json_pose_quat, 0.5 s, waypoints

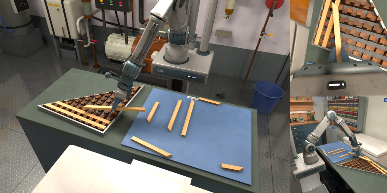R 587 -174 77, 20 -36 -91, -95 -29 -9, 18. Base. Camera 1286 243 791, -73 -27 -63, -35 94 0
{"arm": {"position": [0.587, -0.174, 0.077], "rotation": [0.088, 0.780, -0.588, 0.193], "gripper": 0.018}, "base": [0.000, 0.000, 0.000]}

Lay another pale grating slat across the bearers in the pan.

{"arm": {"position": [0.601, -0.288, 0.072], "rotation": [0.107, 0.674, -0.706, 0.188], "gripper": 0.000}}
